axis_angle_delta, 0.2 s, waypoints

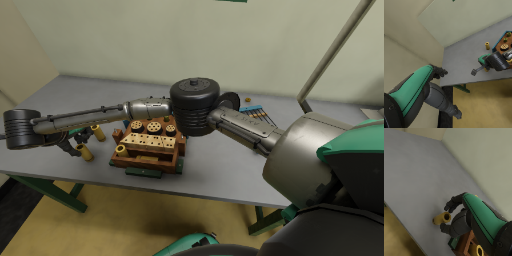R 532 133 76, -1 0 -100, 97 -24 -1, 35, tips 15 23 124, 24 72 125, 6 73 125, -10 40 66, -21 39 60. L 410 331 396, 0 0 -100, -99 16 0, 96, tips 15 12 123, 21 -106 124, 4 -106 125, -13 -107 122, -28 -104 102. Base. Head -28 43. Camera 114 -39 505, 58 -34 -74, -46 -88 4

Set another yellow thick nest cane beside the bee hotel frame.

right position: 0.0 0.0 -0.1; rotation: -0.08 -0.90 -0.43 0.6; gripper: 3.2; thumb: 0.0 0.3 -0.1; index: 0.0 -0.2 0.0; middle: 0.0 -0.1 0.0; ring: 0.0 0.0 -0.2; little: 0.0 0.0 -0.1
left position: 0.0 0.0 0.0; rotation: 0.05 -0.44 0.90 0.3
base: 0.0 -0.1 0.0
